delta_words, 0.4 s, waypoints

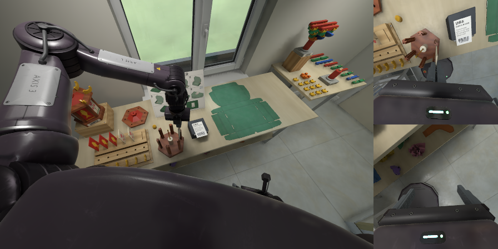R 292 684 47, 7 94 33, 97 0 -22, 110. L -42 554 335, -1 100 1, 100 1 -6, 2. Base. Camera 823, 0 85 52, 100 0 0

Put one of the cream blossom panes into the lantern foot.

R right 0 L down 10 tipright 1 close 2 B500500500
